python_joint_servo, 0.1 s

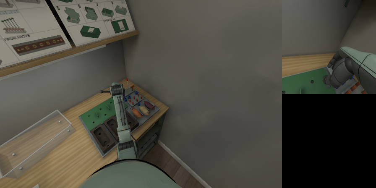R joints 1 27 96 1 -74 21, 781 24 130, 24 22 -94, 94 -29 17, 19, tips 19 29 149, 20 82 150, 8 52 90, -14 49 80. Torso joints 652. Base. Camera 108 -22 775, 68 -19 -71, -27 -96 0
arm.servo_j([0.017, 0.475, 1.683, 0.016, -1.295, 0.361])
arm.gripper.move(0.019)
arm.move_thumb(0.019, 0.029, 0.149)
arm.move_index(0.020, 0.082, 0.150)
arm.move_middle(0.008, 0.052, 0.090)
arm.move_ring(-0.014, 0.049, 0.080)
torso.move(0.652)
base.move(0.000, 0.000, 0.000)

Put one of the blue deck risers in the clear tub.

arm.servo_j([0.017, 0.486, 1.696, 0.015, -1.320, 0.361])
arm.move_thumb(0.020, 0.030, 0.148)
arm.move_index(0.020, 0.083, 0.150)
torso.move(0.627)
